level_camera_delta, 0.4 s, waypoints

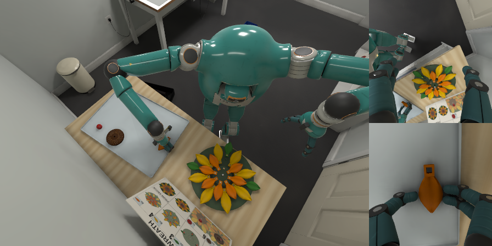R -165 927 304, 0 100 0, 78 0 -63, 45, tips 0 -31 130, 12 31 130, -12 30 130. L 409 652 241, 1 100 0, 24 0 -97, 126, tips 0 75 145, 12 -74 147, -12 -74 147. Base. Camera 1711, -4 90 43, 100 5 0

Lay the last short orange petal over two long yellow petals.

R499501500500500500491t500504500i500496500m500497500 L500500500 B500500500
